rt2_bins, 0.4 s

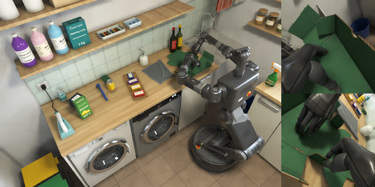R 648 -221 68, 10 -9 -99, 2 100 -9, 0, tips 15 38 125, 16 52 126, 6 43 74, -10 40 66, -21 39 59. L 527 -106 15, 8 -2 -100, 1 100 -2, 96, tips 15 12 123, 21 -106 124, 4 -105 126, -12 -107 121, -28 -104 102. Base. Camera -590 1220 1401, 61 -35 -72, -56 -82 -8

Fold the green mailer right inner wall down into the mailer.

0 109 128 134 129 120 128 255 131 146 117 133 110 116 128 128 124 128 128 124 129 128 125 128 128 128 128 128 128 0 128 128 128 128 128 128 128 127 128 128 128 128 128 128 128 128 128 128
